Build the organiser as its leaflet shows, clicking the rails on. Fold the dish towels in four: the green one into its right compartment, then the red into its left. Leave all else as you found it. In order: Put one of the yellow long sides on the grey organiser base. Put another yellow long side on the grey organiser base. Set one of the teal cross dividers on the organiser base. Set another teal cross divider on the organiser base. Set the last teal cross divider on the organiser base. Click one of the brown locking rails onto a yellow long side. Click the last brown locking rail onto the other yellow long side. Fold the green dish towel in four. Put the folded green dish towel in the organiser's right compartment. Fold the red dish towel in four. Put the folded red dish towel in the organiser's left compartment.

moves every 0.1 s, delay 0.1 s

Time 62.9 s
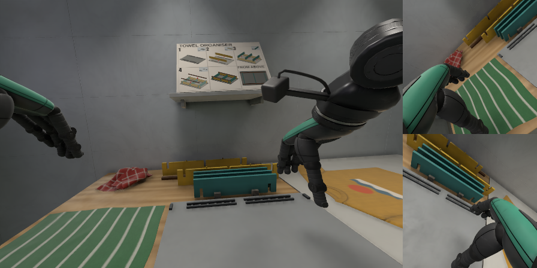C507 R550534312500600499509501600096t515488623i521606624m504606625r487607622l472604602e612523245 L440512296500600500492500400096t515512623i521394624m504394625r487393622l472396602e383521241 E506481

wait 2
Li501500500r500511501l500502501
Li502500500m501500500r500542494l502524507
Li502500500m502500500r502563467l506554496
Lr503549448l507560468
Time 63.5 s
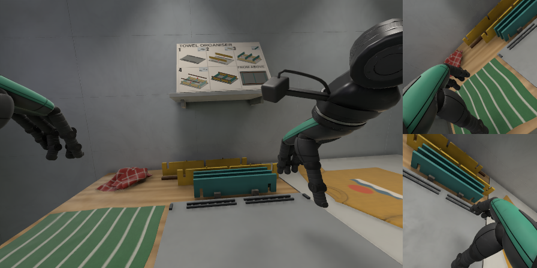C508 R550534312500600499509501600096t515488623i521606624m504606625r487607622l472604602e612523245 L440512296500600500492500400096t515512623i523395624m505394625r487425619l473412608e383521241 E506481

Ll505537455
Ll501510466
hold
Lr500500498l500498495
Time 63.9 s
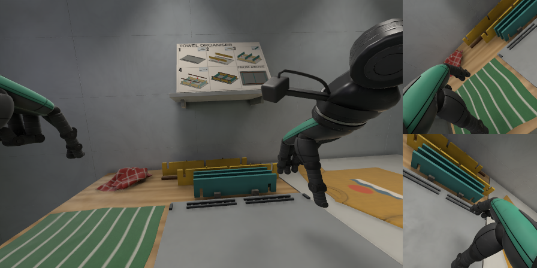C507 R550534312500600499509501600096t515488623i521606624m504606625r487607622l472604602e612523245 L440512296500600500492500400096t515512623i523394624m506394625r490460571l479462564e383521241 E506481

Lr500499496l501499497
Ri501500500r500489501l500498501
Ri502500500m501500500r500458494l502476507 Lr500500498l500500499
Ri502500500m502500500r502437467l506446496 Lr500500499
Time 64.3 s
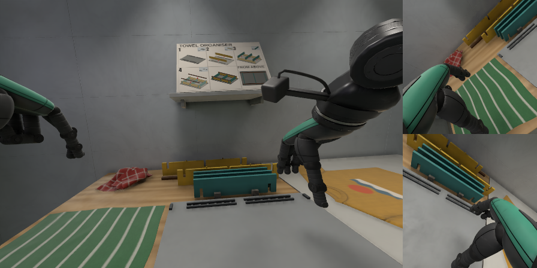C507 R550534312500600499509501600096t515488623i522605624m504606625r487598622l472602604e612523245 L440512296500600500492500400096t515512623i523394624m506394625r490460567l479461560e383521241 E506481

Rm502500500r503451448l507440468
Rl505463455
Rl501490466
hold
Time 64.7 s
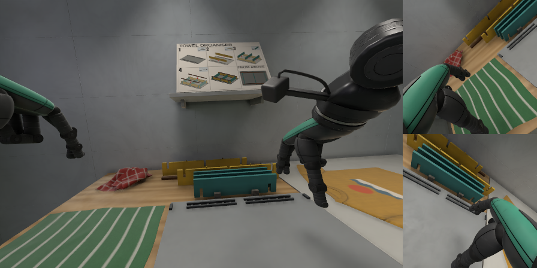C507 R550534312500600499509501600096t515488623i523606624m506606625r490540572l479537569e612523245 L440512296500600500492500400096t515512623i523394624m506394625r490460566l479461560e383521241 E506481

Rr500500498l500502495
R500496499r500501496l501501497 L500496499
R500488498501500500500r500501496e497501504 L500489497501500500500e502496505
R500479497r500500498l500500499e494497505 L500480496e503490506
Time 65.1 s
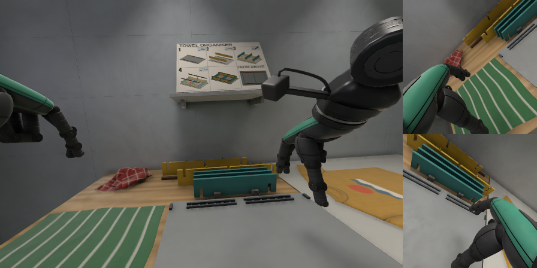C507 R551533312500600499509501600096t515488623i523606624m506606625r490540568l479539560e612523245 L440512295500600500492500400096t515512623i523394624m506394625r490460566l479461560e383521242 E506481

R500472497r500500499e492491503 L500474496501500500500e504484506
R499471497501500500500e491486502 L500471497e505480505
R500473499e492483499 L500473499e504478502
R500476500e493482498 L500476500500500500500e503478499
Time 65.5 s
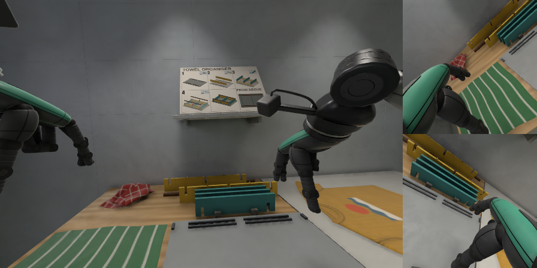C503 R551535319500600501509499600096t515488623i523606624m506606625r490540566l479539560e610534255 L441514302501600502491502400096t515512623i523394624m506394625r490460566l479461560e386530253 E506481

R500479501e493483498 L500479500e503481498
R500482501e494485497 L500482500e502483498
R500481500e494484496 L500481501e502481497
R500479500e493482496 L501478501e503479498
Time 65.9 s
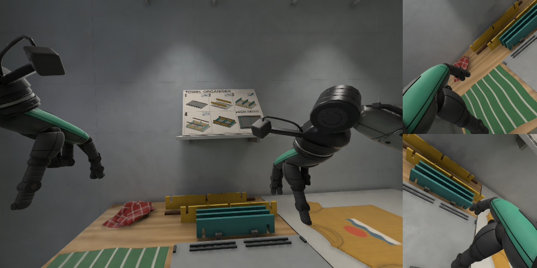C499 R552541326500600501510499600096t515488623i523606624m506606625r490540566l479539560e608541260 L442520310501600502491502400096t515512623i523394624m506394625r490460566l479461560e388535260 E506481

R500479501e492483497 L501478501e504480499
R500481502499500500500e491485498 L500481502499500500500e504483500
R500486502e492489498 L500485502e504486499
R500492502e493495498 L500491503e503491499
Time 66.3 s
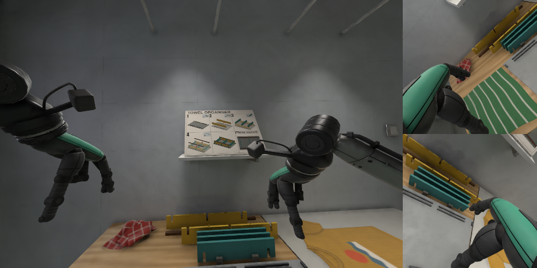C496 R553546334500600500510500600096t515488623i523606624m506606625r490540566l479539560e605548267 L443525318501600501491501400096t515512623i523394624m506394625r490460566l479461560e390541267 E506481

R501499502499500500500e494503501 L501498502e504499501
R501501501 L501501501e503502503
L500501501
L500498500500500500500
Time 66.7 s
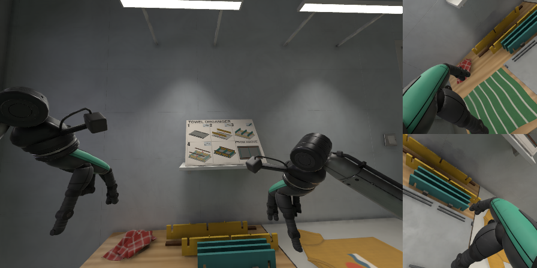C494 R554552338500600499510501600096t515488623i523606624m506606625r490540566l479539560e603554270 L443530322500600501491501400096t515512623i523394624m506394625r490460566l479461560e392545270 E506481

hold
E500503
E498520
E494549
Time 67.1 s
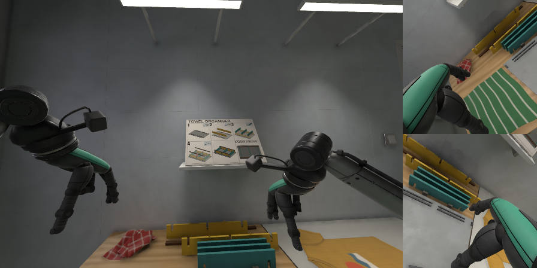C495 R554551338500600499510501600096t515488623i523606624m506606625r490540566l479539560e603553269 L443530322500600500491500400096t515512623i523394624m506394625r490460566l479461560e392545271 E506481

E490584
E487614
E485632
E485633
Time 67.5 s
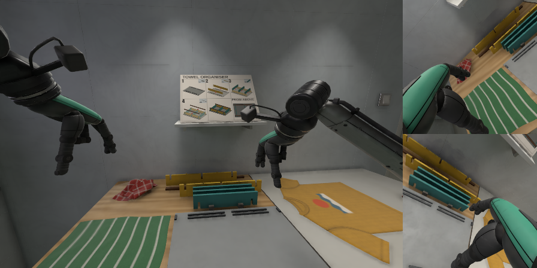C514 R549543339500600499506501600096t515488623i523606624m506606625r490540566l479539560e602545272 L440521319500600500495500400096t515512623i523394624m506394625r490460566l479461560e390536265 E504501

L500499500 E486619
E489589
E494553
hold
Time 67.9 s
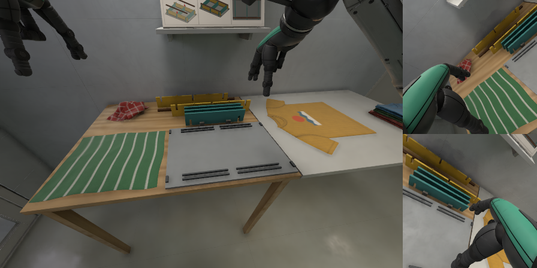C542 R543531345500600499500501600096t515488623i523606624m506606625r490540566l479539560e599533281 L435510319500600500500500400096t515512623i523394624m506394625r490460566l479461560e388525263 E500528

hold
hold
hold
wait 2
R497510502501500500500t500504501i500494501m500496500 L504508505t500497501i500503501m500503500e498502498
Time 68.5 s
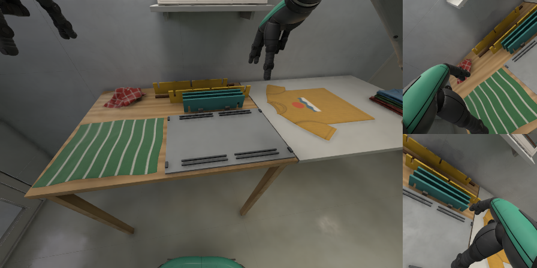C545 R543530345500600499500501600096t515488623i523606624m506606625r490540566l479539560e599532282 L435509319500600500500500400096t515512623i523394624m506394625r490460566l479461560e388524263 E500531

R494523506502500500500t500507501i500491501m500492500 L510518512t500492502i500507502m500504500r500500499l500500499e496501495
R490538510503501500500t500511501i500488501m500488500 L517531520501500500500t500498501i500505501m500502500r499500500l501500500e496500494
R487546513504501500500t500513500i501488500m500488500 L522538525t500496500i501508500m500506500e498505498
R486553514504501500500t500512500i501489500m500488500 L523543526502501500500t500492500i501510500m500511500e502513505
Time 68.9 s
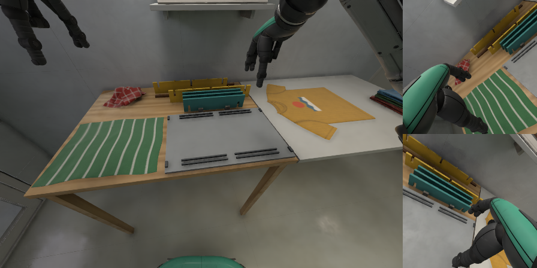C545 R541538348500600502501498600086t515495624i523596626m506598625r490540566l479539560e599536282 L438515324500600501500501400093t515507625i523400626m506397625r490460566l479461559e387523262 E500531

R486552513504500500500t500512500i500489500m500488500 L524544527502501500500t500488500i500510500m500512500e505515509
R488543511503500501500t500514500i500488500m500488500 L524545528502500500500t500488500i500510500m500512500r501500500e508517512
R492529508t500513500i500488500m500488500 L524544528502500500500t500489500i500509500m500512500e510516513
R496516504t500510500i500488500m500488500 L524544527502501500500t500488500i500510500m500512500
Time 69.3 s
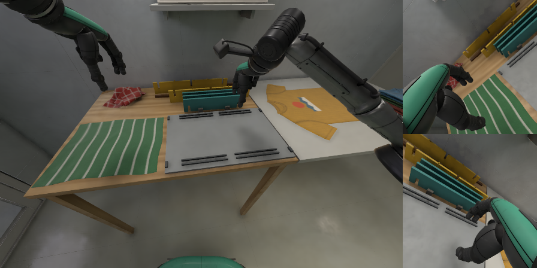C545 R535559353500600506501494600055t515512624i524580626m506582625r490540566l479539560e599546280 L448533335500600503500503400069t515496624i524413626m506410625r490460566l479461560e390529265 E500531

R498506501501500500500t500509500i500494500m500489500 L524544527502501500500t500488499i499504499m500505499r500500499l500500499
Rt500507500i500495500m500495500 L524544527502500500500t501473495i499512498m500512497r500500497l500500497
Rt500503500m500497500 L523543527503500500500t500501500i500504500m501504500r499500500l499500500
Rt500499500 L520535522t500502501i501507500m501507501l500500501
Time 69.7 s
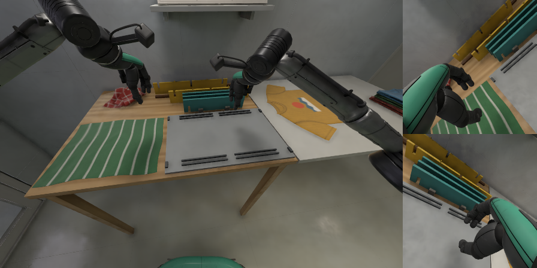C545 R534564355500600507501493600030t515524624i524569626m506569625r490540566l479539560e599548280 L458552347499600504499504400039t515477623i523423625m506423624r490460565l479461558e395536272 E500531

Rt500507499i499495499m500495499r500500499l500500499 L514525516t499503502i501503501m500502502
Rt500502500i500499500m500499500r499500500l501500500 L507513508t500497500i500504500m500504500
Ri500501500r499500500 Lt500496500i500504500m500504500
R500499499r500500501 L500500500t500493499i499504499m500504499r500500499
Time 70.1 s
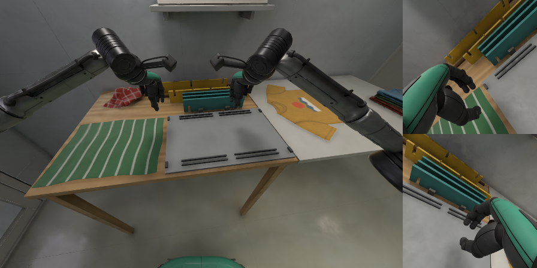C545 R534564355500600507501493600022t515528624i523565625m506566625r490540566l479539559e599548280 L464563354499600506499506400032t515477624i524430625m506429625r490460566l479461559e400541275 E500531

L500499500t502479494i499510497m499510496r500500497l500500498
Lt500499500i500501500m500501500r501500500l501500500
Lt501491497i500505499m500505499r500500499l500500499
Rr500500499 Lt499510503i501495502m500496502r500500502l500500501
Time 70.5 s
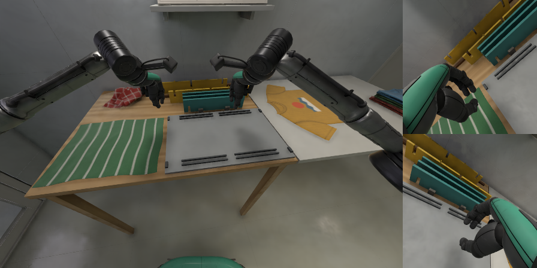C545 R534564355500600507501493600026t515527624i524567625m506567625r490540567l479539560e599548280 L464563355499600506499506400011t516463621i523438624m506437623r490460564l479461558e400541276 E500531

L500498500r500500501
hold
hold
hold
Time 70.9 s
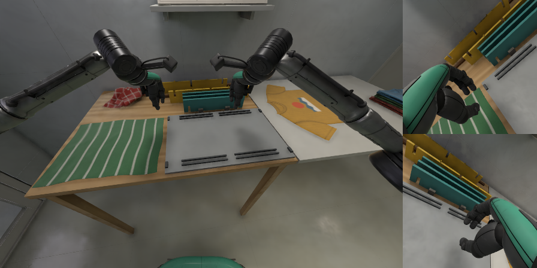C545 R534564355500600507501493600026t515527624i524567625m506567625r490540566l479539560e599548280 L464563355499600507499507400024t515472624i524433626m506433625r490460566l478461559e400541276 E500531

B501500500
B505498502
B510496504
B516494506
B521493507
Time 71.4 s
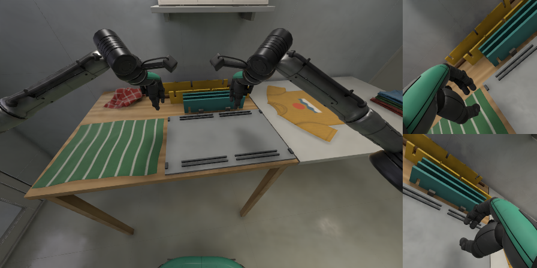C545 R534563355500600508501492600026t515527624i524567625m506567625r490540566l479539560e599548280 L464563355499600507499507400025t515473624i524433626m506433625r490460566l478461559e400541276 E500531

B525492510
B529490511
B533489512
B536488513
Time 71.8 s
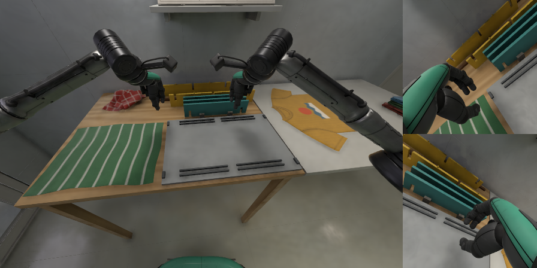C545 R534563355500600508501492600026t515527624i524567625m506567625r490540566l479539560e599548280 L464563355499600507499507400025t515473624i524433626m506433625r490460566l478461559e400541276 E500531

B537488514
B538487514
B538487514
B537487514
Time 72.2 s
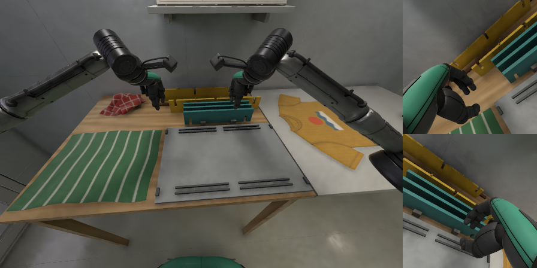C545 R534564354500600507501493600026t515527624i524567625m506567625r490540566l479539560e599548280 L464563355499600507499507400025t515473624i524433626m506433625r490460566l478461559e400541276 E500531

B535488514
B533489513
B530490511
B526491509
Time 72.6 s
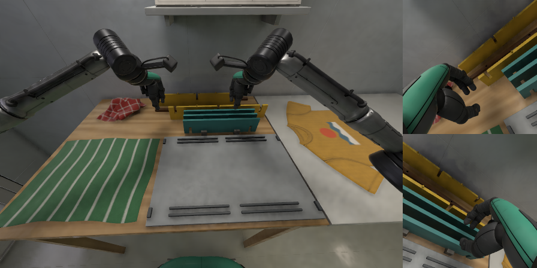C545 R534564354500600507501493600026t515527624i524567625m506567625r490540566l479539560e598548280 L464563355499600506499506400025t515473624i524433626m506433625r490460566l478461559e400541275 E500531

B521493508
B516495506
B511496504
hold
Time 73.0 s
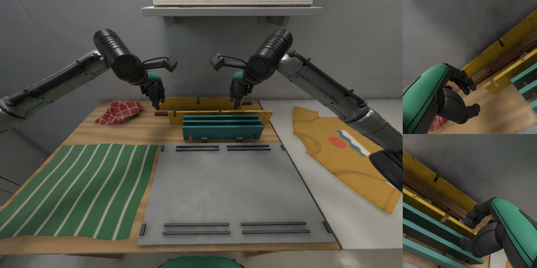C545 R534564354500600507501493600026t515527624i524567625m506567625r490540566l479539560e598548279 L464563355499600506499506400025t515473624i524433626m506433625r490460566l478461559e400541275 E500531

hold
hold
hold
hold
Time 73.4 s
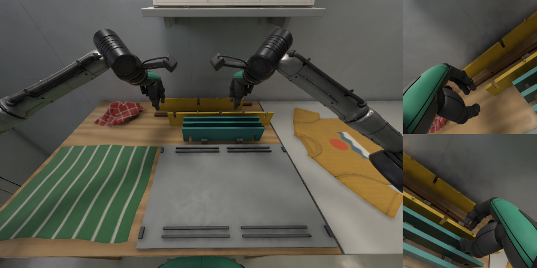C545 R534563355500600508501492600026t515527624i524567625m506567625r490540566l479539560e599548280 L464563355499600507499507400025t515473624i524433626m506433625r490460566l478461559e400541276 E500531

hold
hold
hold
R500503509 L500503509
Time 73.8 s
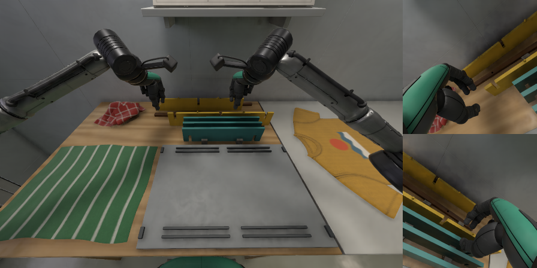C545 R534564354500600507501493600026t515527624i524567625m506567625r490540566l479539560e599548280 L464563355499600507499507400025t515473624i524433626m506433625r490460566l478461559e400541276 E500531

R499507521 L500507521
R499512535 L500513535
R499514544 L499516544
R499516548 L499517548
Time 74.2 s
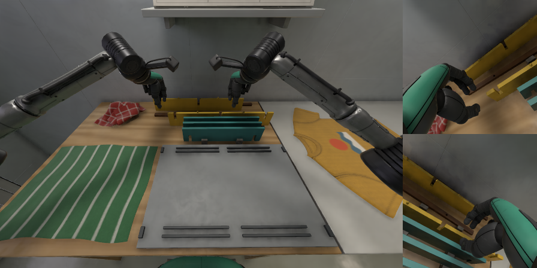C545 R534566362500600507501493600026t515527624i524567625m506567625r490540566l479539560e595548282 L464566363499600506499506400025t515473624i524433626m506433625r490460566l478461559e404542279 E500531

R498516549 L499517548
R498516548 L499516548e531498517
R499515547501500500500 L499516547502499500500e534496517
R499514538 L499513539
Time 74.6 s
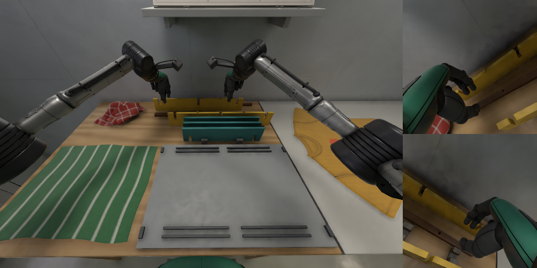C545 R533573382500600506501494600026t515527624i524568625m506567625r490540566l479539560e582547288 L463573382500600505499505400025t515473624i524433626m506433625r490460566l478461559e416542286 E500531

R499511527 L499510527
R500505513 L499505514
R500500504
hold
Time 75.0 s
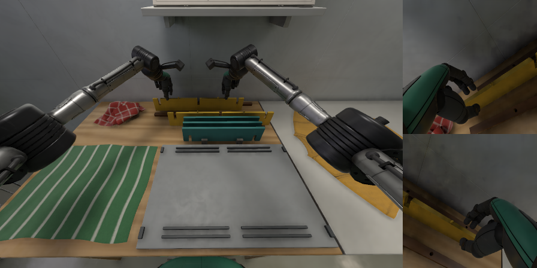C545 R533578394500600506501494600026t515527624i524568625m506567625r490540566l479539560e571544291 L463578394500600506499506400025t515473624i524433626m506433625r490460566l478461559e427541290 E500531

hold
R504505508500499501500t500501500i500499500m500499500 L502502506501500501500t500499500i500501500m500501500
R506510515 L503505510
R505517512 L504513508
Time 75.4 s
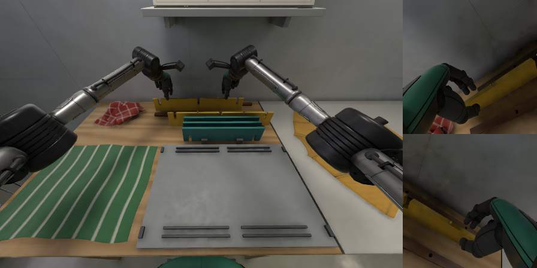C545 R533578395499600507501493600025t515527624i524567625m506567625r490540566l479539560e571544292 L463578396499600507499507400025t515473624i524433626m506433625r490460566l478461559e428541291 E500531

R502522505 L501520504
R501523501 L500522501
R500519500 L500519500
R500514500 L501514499
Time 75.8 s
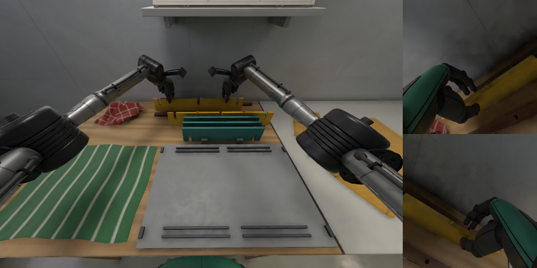C545 R535587399499600507500493600024t515528624i524567625m506566625r490540566l479539560e567546292 L464585398499600507499507400024t515472624i524434626m506434625r490460566l478461559e432543291 E500531

R500510500 L500510499
R500505500 L500505499
hold
hold
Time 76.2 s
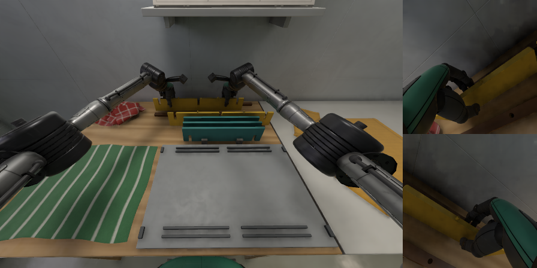C545 R535592399499600507500493600024t515528624i524567625m506566625r490540566l479539560e566547292 L464590398499600507499507400024t515472624i524434626m506434625r490460566l478461559e432546291 E500531

Rt500503500i500497500m500497500 Lt500497500i500504500m500502501
Rt500505500i500495500m500495500 Lt500495500i500506500m500504501
Ri500495500m500495500 Li500506500m500505500
Rt500505500i500495500m500495500 Lt500495500i500506500m500506500
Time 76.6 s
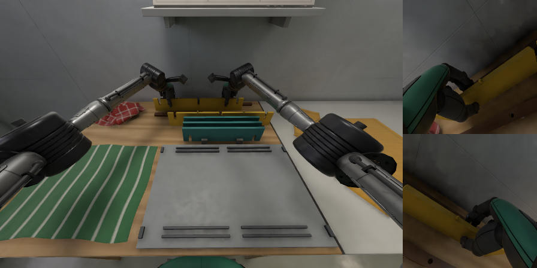C545 R535592399499600507500493600017t515531625i524563626m506562625r490540566l479539560e566548292 L464590398499600507499507400017t515469624i524438626m506437626r490460566l478461559e432546291 E500531

Rt500505500i500495500m500495500 Lt500496500i500506500m500506500
Rt500499500i500494500m500495500 Lt500496500i499502500m500505500
Rt500498500i500494500m500495500 L500500500t500495500i499500499m500506499
Ri500494500m500499500 Lt500498499i499503499m500501499
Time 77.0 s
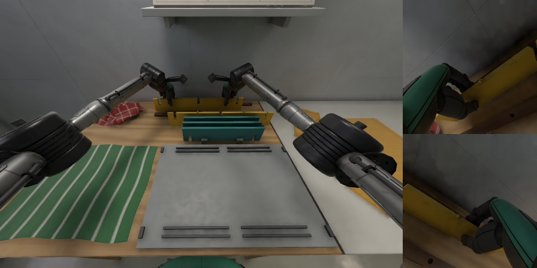C545 R535591399499600507500493600009t515533625i524557626m506557626r490540566l479539560e566548292 L464590398499600507499507400008t515465625i524442626m506443626r490460566l478461559e432546291 E500531

Rt500506499i499497499m500497499 Lt501487496i499509498m500506497r500500499l501500499
Rt501519494i498493496m500493496r500501498l500500498 Lt502476490i498514495m499511494r500500497l501500497
Rt503529489i497488494m499488493r500500497 Lt503469485i497516493m499514492
Rt504530486i497485493m499486492r500500497l500500497 Lr500500497l501500497
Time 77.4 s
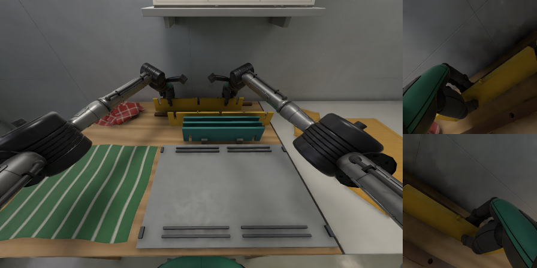C545 R535592399499600507500493600005t515534624i524554625m506555625r490541565l479539559e566547292 L464590398499600507499507400004t515464624i524444626m506444625r490460564l479461557e432546291 E500531

Rt504530487i497484493r500500497 Li496516493m500514493r500500497
Rm499486492r500500497l501501497 Lr500500497l500500498
R499499499r500500497 Lr500500497l500500498
Rt502530486i493486493r500500497l500501498
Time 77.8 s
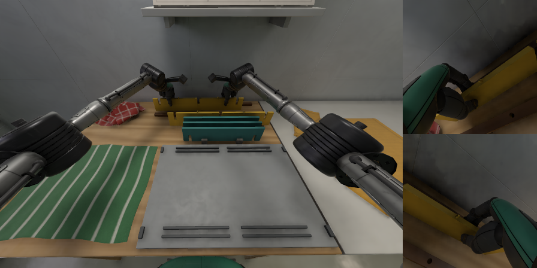C545 R535592399499600507501493600004t517535624i528553625m509554625r490540561l479540555e566547292 L463590398499600507500507400004t516464624i524444625m508445625r490460560l479461554e432546291 E500531

Lr500499497l500499498
Rt502530486r500501497l500500498
hold
R499497500l500501498 L501497499t504470486r499499499l500499499
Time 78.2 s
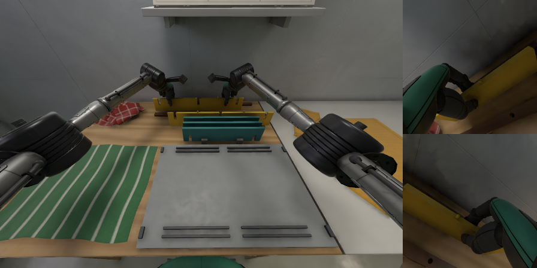C545 R535592399499600507501493600004t516535624i525554625m509554625r490541558l479540553e566548292 L463590398499600507500507400004t516463624i524444625m508445625r491459557l479460552e432546291 E500531

R500488500 L501488499
R499476498t504530486m496486492r499501499l500501499e507490501 L501476498
R500464488e520491499 L501464489r500499499l500499499
R500459477e529495495 L501459478
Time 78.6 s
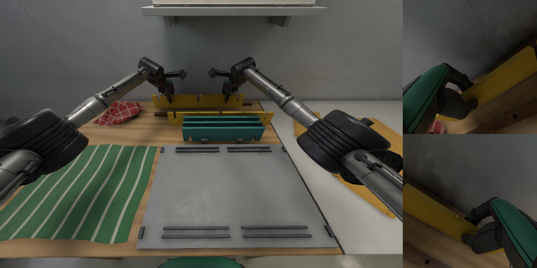C545 R535585398499600507500493600004t516535624i525554625m509554625r490542556l478542551e568546292 L464584397499600507500507400004t516464624i524444625m508445625r490459557l478459551e431544291 E500531

R500458467e534498492 L501457467
R500461460e535499490 L501461460e465490488
R503468456e536501487 L504468456
R508474454 L508474454
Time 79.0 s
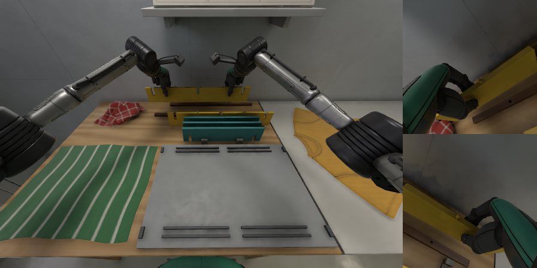C545 R535570385499600508500492600004t516535624i525554625m509554625r490542556l478542551e581545289 L464568384498600509500509400004t516464624i524444625m509445625r490458556l478458551e419541288 E500531

R515484452 L515484452
R521494451499499500500 L521493451
R524499451 L524498451
R525500451 L524499450
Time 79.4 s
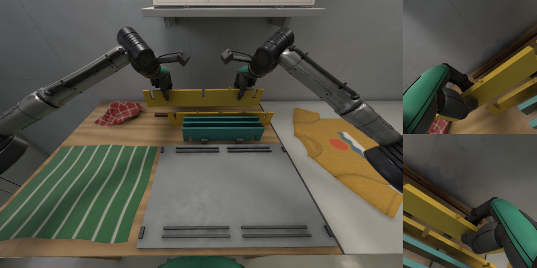C545 R542564365499600508500492600004t516535624i525554625m509554625r490542556l478542551e597547281 L471563364499600509500509400004t516464624i524444625m509445625r490458556l478458551e409540283 E500531

R524500451e538499467 L524499450e494500496
R524499451t505530486i495486494m496485492r500501499 L523499450t505470486i496517493r500499500
R524500451 L523499450499499500500
R524502452 L523502452
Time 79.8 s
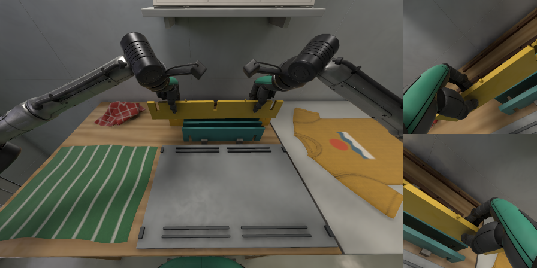C545 R551564345499600508499492600004t515535624i525554625m505555625r490542556l478542551e612548268 L480563344499600509500509400004t516464624i523444626m509445625r490458556l478458551e407541281 E500531

R521513460m502486493r500501500 L520512460
R516525470 L514525469
R509537483 L507536483e498513496
R504540494 L503541493e496514494
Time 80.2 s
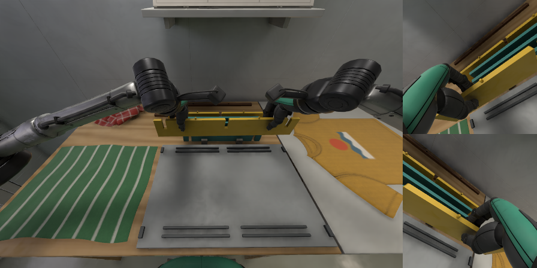C545 R558571331499600508499492600004t516536624i524555625m505555625r490543556l478542551e623545252 L488570329499600508500508400004t516464624i523445626m509445625r490457556l478458551e408545281 E500531

R501535499i496485493m500485491 L500535499
R501525500 L500525500
R500513500 L499513500
hold
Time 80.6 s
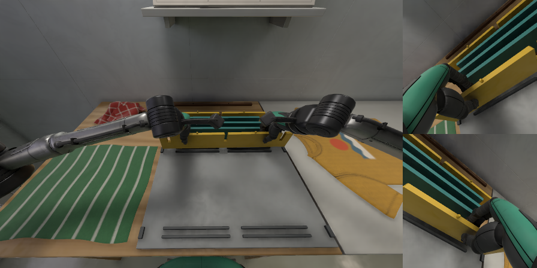C545 R559585330499600507499493600004t516536624i523554625m505555625r490543556l478542551e625547247 L488583329499600508500508400004t516464624i523445626m509445625r490457556l478458551e407550279 E500531

hold
Rt504529487m500485492
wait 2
R501500499 L500500500500501500500
R501502498500502500500 L500502501500502500500
R500503497 L500504502
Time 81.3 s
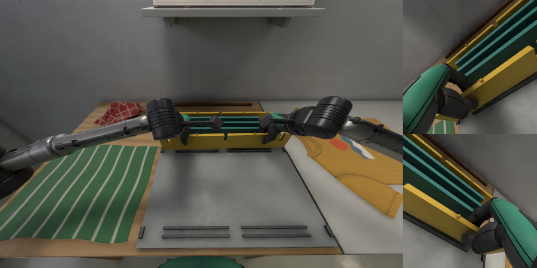C545 R559585330499600507499493600004t516536624i523554625m505555625r490543556l478542551e625548247 L488583329499600508500508400004t517464624i523445626m509445625r490457556l478458551e407551279 E500531

R500504498 L499504502499501499500
R500504499500501499500t503529487i498485494 L500504500
R500504499 L500504500500500500500m496515492
R500504500 L500505500
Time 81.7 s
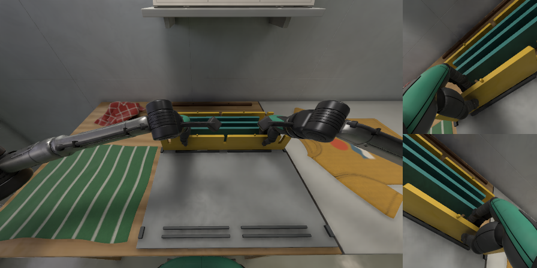C545 R559587329499600507501493600004t516536624i523554625m505555625r490543556l478542551e625548246 L488585329499600507498507400004t517464624i523445626m509445625r490457556l478458551e406551278 E500531

R500505500 L500505499m500512494
R500504500 L499504499m505508497
R500504499 L500504499t504470486m503509496
R500503499 L500503500m500513493
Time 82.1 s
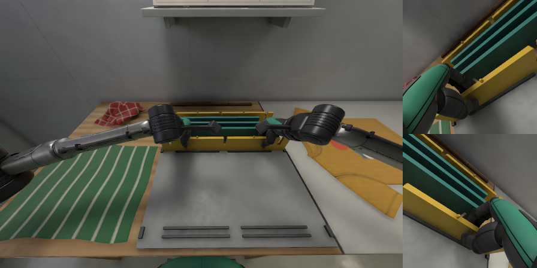C545 R559589329500600507502493600004t516535624i525554625m505555625r490543556l478542551e625549246 L488588329499600507498507400004t517463624i523444626m505444625r490457556l478458551e406552277 E500531

hold
R500503500
R500500500t501529487 L500500500
hold
